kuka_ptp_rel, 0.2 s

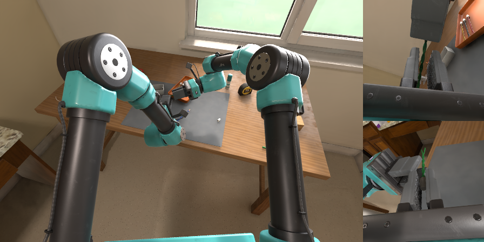R joints -4 56 72 59 76 75, 680 -9 155, -17 96 -23, 95 10 -28, 11. L joints -22 54 122 8 -87 82, 656 31 144, 97 -21 9, 5 -22 -97, 16. Camera 48 -4 696, 66 -3 -75, -5 -100 0

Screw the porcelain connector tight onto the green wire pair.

R: PTP_REL {A1 -0.06, A2 -0.02, A3 -0.04, A4 -0.16, A5 -0.02, A6 -22.56}
R: GRIP(0.0)
L: PTP_REL {A1 -0.15, A2 -1.81, A3 0.41, A4 0.77, A5 5.18, A6 1.36}
